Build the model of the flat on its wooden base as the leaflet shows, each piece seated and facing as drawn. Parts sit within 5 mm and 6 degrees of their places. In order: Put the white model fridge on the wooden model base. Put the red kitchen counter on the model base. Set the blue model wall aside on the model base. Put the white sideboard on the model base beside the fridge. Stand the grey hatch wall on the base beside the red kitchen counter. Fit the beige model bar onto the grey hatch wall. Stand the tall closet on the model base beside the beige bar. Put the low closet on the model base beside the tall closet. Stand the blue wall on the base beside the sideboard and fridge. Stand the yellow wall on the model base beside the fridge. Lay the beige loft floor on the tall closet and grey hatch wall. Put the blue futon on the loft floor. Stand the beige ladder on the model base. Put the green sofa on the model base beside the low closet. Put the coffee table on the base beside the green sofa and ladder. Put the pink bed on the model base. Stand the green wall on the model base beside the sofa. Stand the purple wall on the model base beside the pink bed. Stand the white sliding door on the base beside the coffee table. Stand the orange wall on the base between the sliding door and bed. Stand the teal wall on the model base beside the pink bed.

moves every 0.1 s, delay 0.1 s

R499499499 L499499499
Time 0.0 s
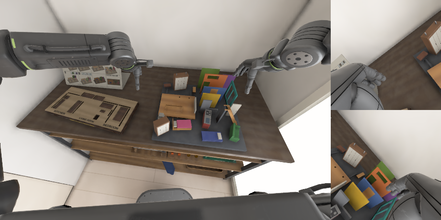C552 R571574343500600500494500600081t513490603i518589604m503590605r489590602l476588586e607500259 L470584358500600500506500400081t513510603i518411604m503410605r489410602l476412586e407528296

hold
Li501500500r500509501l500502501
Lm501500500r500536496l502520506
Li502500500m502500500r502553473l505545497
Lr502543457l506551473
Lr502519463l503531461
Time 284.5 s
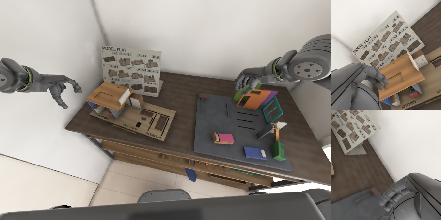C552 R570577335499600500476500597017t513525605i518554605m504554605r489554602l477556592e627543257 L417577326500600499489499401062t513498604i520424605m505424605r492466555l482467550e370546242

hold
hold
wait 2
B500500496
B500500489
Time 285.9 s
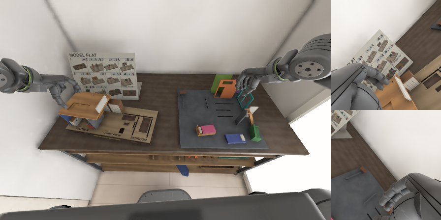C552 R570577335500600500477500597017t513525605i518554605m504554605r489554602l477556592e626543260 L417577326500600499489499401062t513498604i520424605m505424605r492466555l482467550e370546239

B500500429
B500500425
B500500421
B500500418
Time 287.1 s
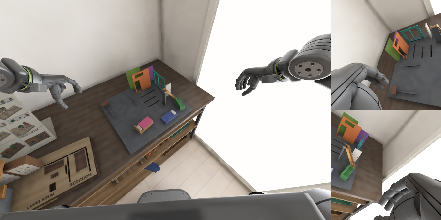C552 R570577335500600500477500597017t513525605i518554605m504554605r489554602l477556592e626543261 L417577326500600499489499401062t513498604i520424605m505424605r492466555l482467550e370546238

B500500427
B500500432
B500500437
B500500442
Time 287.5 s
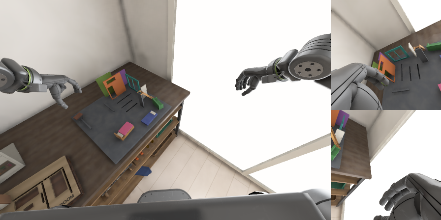C552 R570577335500600500477500597017t513525605i518554605m504554605r489554602l477556592e626543260 L417577326500600499489499401062t513498604i520424605m505424605r492466555l482467550e370546239

B500500449
B500500456
B500500463
B500500470
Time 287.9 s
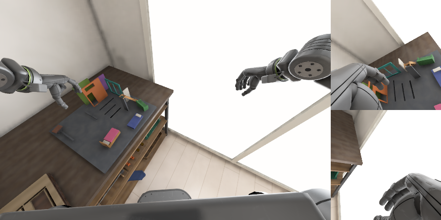C552 R570577335500600500477500597017t513525605i518554605m504554605r489554602l477556592e626543259 L417577326500600499489499401062t513498604i520424605m505424605r492466555l482467550e370546240

B500500478
B500500486
B500500494
hold
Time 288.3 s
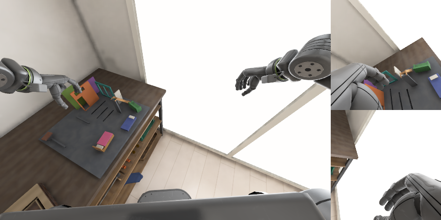C552 R570577335500600500477500597017t513525605i518554605m504554605r489554602l477556592e627543257 L417577326500600499489499401062t513498604i520424605m505424605r492466555l482467550e370546242

hold
L503506501500506500500
L507514504500512500500
L510522506500518500500
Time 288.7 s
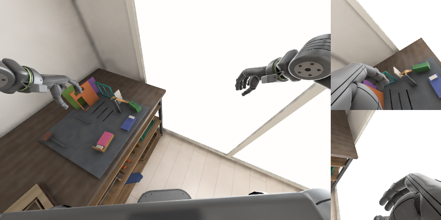C552 R570577335500600500477500597017t513525605i518554605m504554605r489554602l477556592e627543257 L417578326500600499486499401062t513498604i520424605m505424605r492466555l482467550e371546242

L512526508500522500500
L513529509501524500500
L514530509501525499500
L513530509501526499500
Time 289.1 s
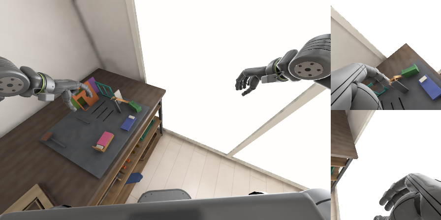C552 R570577335500600500477500597017t513525605i518554605m504554605r489554602l477556592e627543257 L421586329499600499464499407062t513498604i520424605m505424605r492466555l482467550e371547245

L514530509501526499500
L514530509501526500500
L514530509501526500500
L513530510501525500500
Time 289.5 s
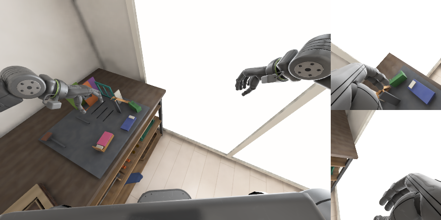C552 R570577335500600500477500597017t513525605i518554605m504554605r489554602l477556592e627543257 L425596332500600499439499421062t513498604i520424605m505424605r492466555l482467550e372547250

L514531510500525500500
L514531509500526500500e510503529
L514531509500526500500
L514530509501526500500
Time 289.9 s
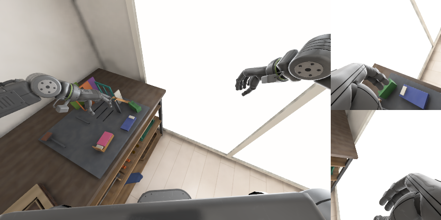C552 R570577335500600500477500597017t513525605i518554605m504554605r489554602l477556592e627543257 L430605335500600499420499440062t513498604i520424605m505424605r492466555l482467550e374549258

L514530509501526500500
L514530509501526500500
L514530510501526499500
L514530510500526500500
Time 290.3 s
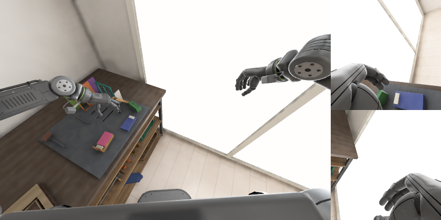C552 R570577335500600500477500597017t513525605i518554605m504554605r489554602l477556592e627543257 L434615338499600500406499465062t513498604i520424605m505424605r492466555l482467550e378552267

L514530510500525500500
L514530509501525500500
L514530509501525500500e526517533
L514530509501526500500e528518531
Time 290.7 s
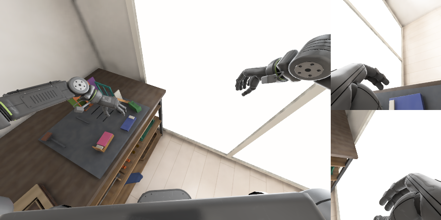C552 R570577335500600500477500597017t513525605i518554605m504554605r489554602l477556592e627543257 L438625341500600500400500491062t513498604i520424605m505424605r492466555l482467550e384557277

L514530509501526500500e531518532
L514530509500526500500e534521530
L513529509500524500500e535520528
L511529507500520500500e533520524
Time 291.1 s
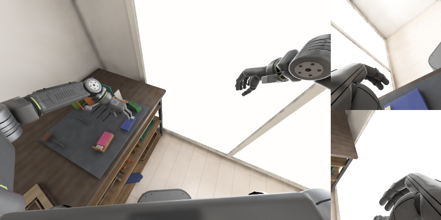C552 R570577335500600500477500597017t513525605i518554605m504554605r489554602l477556592e627543257 L443635345500600500403500523062t513498604i520424605m505424605r492466555l482467550e395564289

L509528504500515500500e528518518
L505520502501509500500
L503512500501505500500
hold
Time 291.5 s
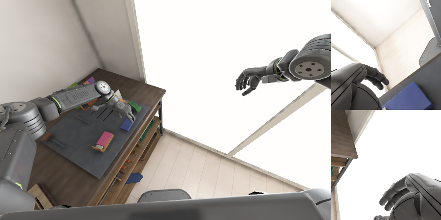C552 R570577334500600500477500597017t513525605i518554605m504554605r489554602l477556592e627543257 L445642346500600500406500535062t513498604i520424605m505424605r492466555l482467550e401568293

L500501499
hold
hold
L500508500
L500517501
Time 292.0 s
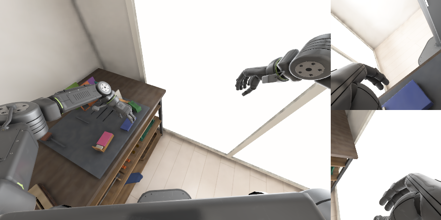C552 R570577335500600500477500597017t513525605i518554605m504554605r489554602l477556592e627543257 L445643346500600500407500536062t513498604i520424605m505424605r492466555l482467550e402569294

L500523500
L500524500500500500500
L500517499
hold
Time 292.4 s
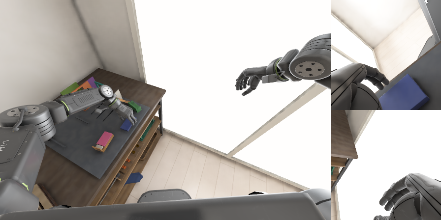C552 R570577335500600500477500597017t513525605i518554605m504554605r489554602l477556592e627543257 L445649347500600500407500536062t513498604i520424605m505424605r492466555l482467550e405573294

hold
Lt500497500i500503500m500503500
Lt500494500i500505500m500505500
Lm500505500
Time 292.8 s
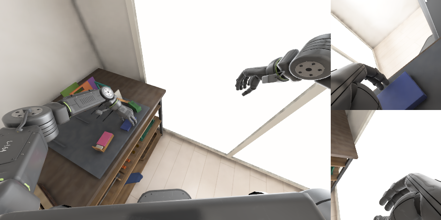C552 R570577335500600500477500597017t513525605i518554605m504554605r489554602l477556592e627543257 L445651347500600500407500536059t513497604i520425605m505425605r492466555l482467550e406574295

Lt500495500i500505500m500505500
Lt500495500i500505500m500505500
Lt500495500i500505500m500505500
Lt499500500i500505500m500500501
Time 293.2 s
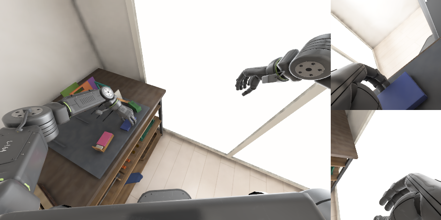C552 R570577335500600500477500597017t513525605i518554605m504554605r489554602l477556592e627543257 L445651347500600500407500536048t513492604i520431605m505431605r492466555l482467550e406574294

Lt500494500i500502500m500502500
Lt501486499i499505500m500506499r500500498l500500498
Lt502479497i499507499m500509498
Lt502481497i499508499r500500497
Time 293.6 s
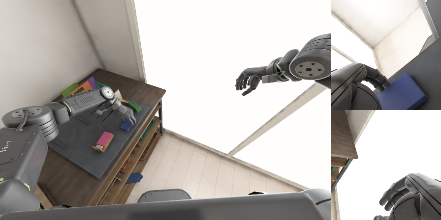C552 R570577335500600500477500597017t513525605i518554605m504554605r489554602l477556592e627543257 L445651347500600500407500536046t513490605i520432606m505432606r492467554l482467549e406574294

Lt501481497i499511499m500510498l501500498
Lr500500498
Lr500500498l501500498
hold
Lr500500498l500500498
hold
L500498499r500500498l500500498
L500491499
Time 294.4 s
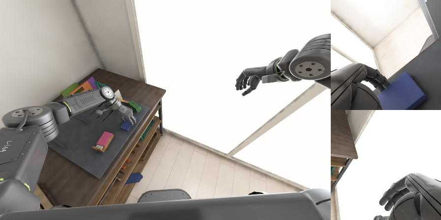C552 R570577335500600500477500597017t513525605i518554605m504554605r489554602l477556592e627543257 L445651347500600500407500536045t513489605i520432606m506432606r492467550l483467545e406574294

L499480499
L496464500500498500500r499499499l500499499e486478497
L492451500500495500500e480471495
L486440501500491500500e474465490
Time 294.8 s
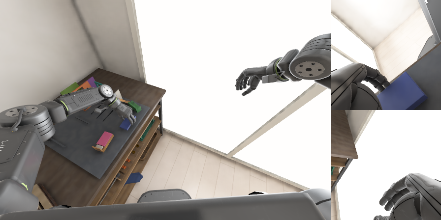C552 R570577335500600500477500597017t513525605i518554605m504554605r489554602l477556592e627543257 L445646347500600500407500536045t513489605i520432606m506432606r492467548l483467544e404571294

L480434502499487500500
L475431503499484500500
L471433504499482500500r500499499l500499500
L467444504499480501500
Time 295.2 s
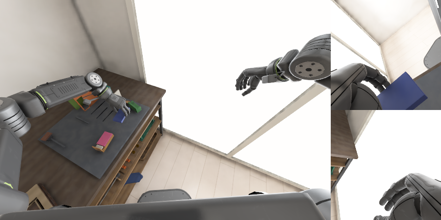C552 R570577335500600500477500597017t513525605i518554605m504554605r489554602l477556592e627543257 L440627348499600500403499524045t513489605i520432606m506432606r491466548l482466543e395560290

L464457505499477501500e479479479
L462472506499475501500e482484480
L461482506499474501500
L460489506499474501500
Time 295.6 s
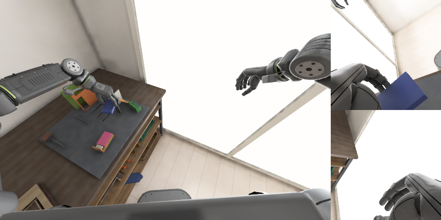C552 R570577335500600500477500597017t513525605i518554605m504554605r489554602l477556592e627543257 L429612350498600499400498501045t513489605i520432606m506432606r492465547l482465543e388553283

L460492506499474501500
L460493506500475501500
L460493506500475501500
L460494506500475501500
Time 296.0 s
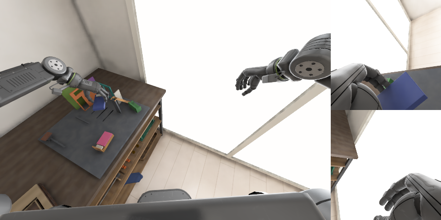C552 R570577335500600500477500597017t513525605i518554605m504554605r489554602l477556592e627543257 L417609352498600497404498474045t513489605i520432606m506432606r492465547l482465543e384552278

L460494506499474501500
L460494506499474501500e492494489
L460493506499474501500e494494490
L460493506499474501500e495495492
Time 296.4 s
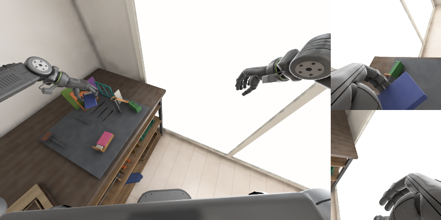C552 R570577335500600500477500597017t513525605i518554605m504554605r489554602l477556592e627543257 L405607354498600496414496449045t513489605i520432606m506432606r492465547l482465543e381551273

L460493506499474501500e496496492
L460494506499474500500e498495494
L460494506499474500500
L461494507500474500500
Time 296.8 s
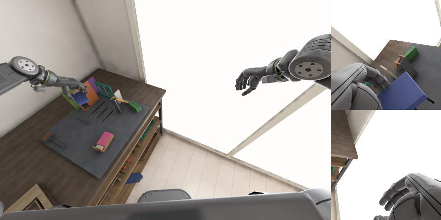C552 R570577335500600500477500597017t513525605i518554605m504554605r489554602l477556592e627543257 L391606357499600494434495425045t513489605i520432606m506432606r492465547l482465543e379549270

L460495506499474501500
L460495506499474501500
L460496506499475501500
L461497506499475501500
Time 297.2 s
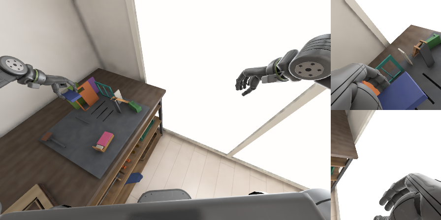C552 R570577335500600500477500597017t513525605i518554605m504554605r489554602l477556592e627543257 L380604359501600493455494411045t513489605i520432606m506432606r492465547l482465543e379548270

L462498506499475501500
L467499505499478501500
L473499504500482501500
L482499502500488501500
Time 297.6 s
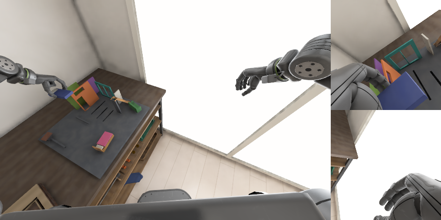C552 R570577335500600500477500597017t513525605i518554605m504554605r489554602l477556592e627543257 L368604361503600492480493402045t513489605i520432606m506432606r492465547l482465543e380548271

hold
L496499499500497500500
hold
hold
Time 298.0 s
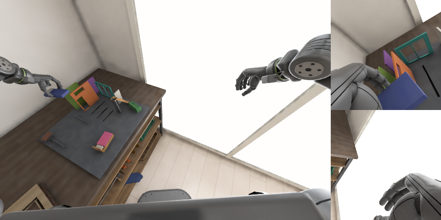C552 R570577335500600500477500597017t513525605i518554605m504554605r489554602l477556592e627543257 L364604361503600492490492401045t513489605i520432606m506432606r492465547l482465543e380548272

L501499499
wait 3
L502499500
hold
hold
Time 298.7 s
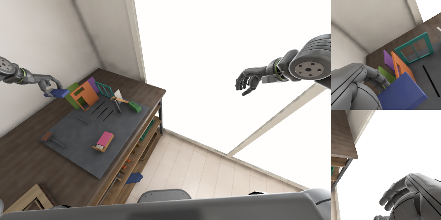C552 R570577335500600500477500597017t513525605i518554605m504554605r489554602l477556592e627543257 L364604362503600492490492401045t513489605i520432606m506432606r492465547l482465543e380548272

hold
hold
B500500502
B499499508
B499497517
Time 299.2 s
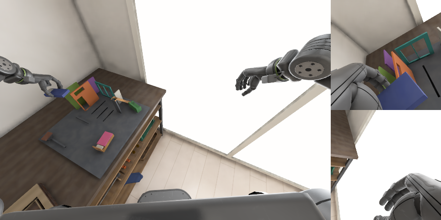C552 R570577335500600500477500597017t513525605i518554605m504554605r489554602l477556592e627543256 L364604362503600492490492401045t513489605i520432606m506432606r492465547l482465543e380548272

B498496527
B497495536
B496494544
B496493552
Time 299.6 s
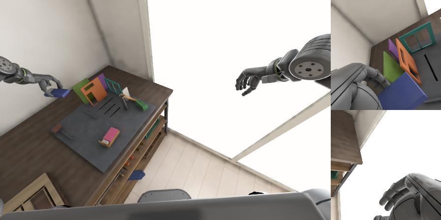C552 R570577335500600500477500597017t513525605i518554605m504554605r489554602l477556592e627543255 L364604362503600492490492401045t513489605i520432606m506432606r492465547l482465543e381548274

B496492560
B496490566
B495490571
B495489576
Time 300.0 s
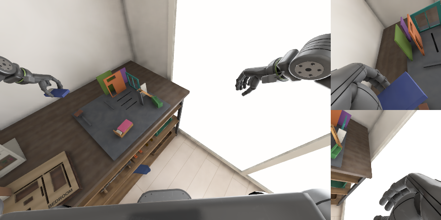C552 R570577335500600500477500597017t513525605i518554605m504554605r489554602l477556592e628543254 L364604362503600492490492401045t513489605i520432606m506432606r492465547l482465543e381548276

B494489580
B494488582
B494488583
B494488584
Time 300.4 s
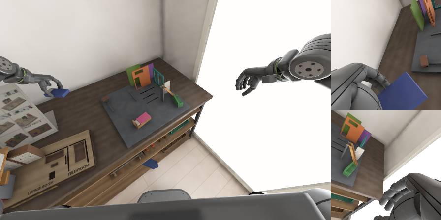C552 R570577335500600500477500597017t513525605i518554605m504554605r489554602l477556592e628543253 L364604362504600492490492401045t513489605i520432606m506432606r492465547l482465543e382548276

B494488583
B495489581
B495489578
B495490574
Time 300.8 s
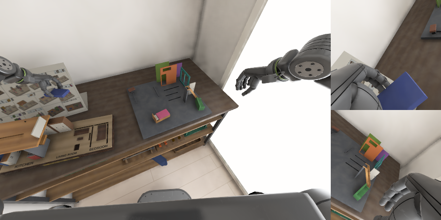C552 R570577335500600500477500597017t513525605i518554605m504554605r489554602l477556592e627543254 L364604362503600492490492401045t513489605i520432606m506432606r492465547l482465543e381548276

B495490569
B495491563
B496492556
B497493548
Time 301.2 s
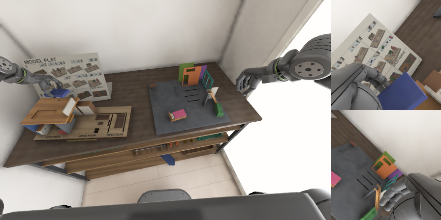C552 R570577335500600500477500597017t513525605i518554605m504554605r489554602l477556592e627543257 L364604362504600492490492401045t513489605i520432606m506432606r492465547l482465543e380548272

B497494540
B497496532
B498497523
B499498513
